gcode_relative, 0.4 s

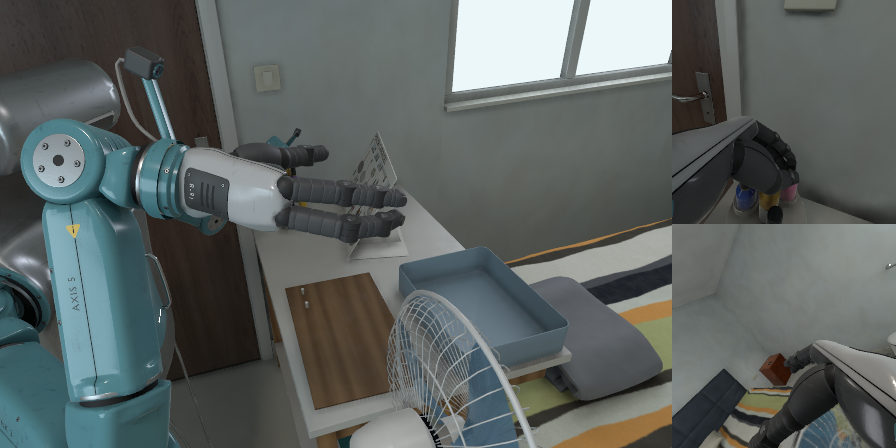R 520 -299 641, 86 48 -18, 48 -87 -6, 96, tips 15 -12 123, 21 106 124, 4 106 125. L 357 810 211, 45 59 -67, 77 -64 -5, 9, tips 15 -35 125, 24 -60 125, 6 -59 126. Base. Camera 507 -663 805, 0 87 -50, 100 -3 -5

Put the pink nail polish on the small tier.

T2 G91 G1 X0.2 Y0.0 Z-2.3 A0.0 B0.0 C0.0 S0.0
T2 M100 (thumb) -1.2 9.2 3.5
T2 M100 (index) 0.5 -4.2 1.4
T2 M100 (middle) 0.5 -5.2 2.1
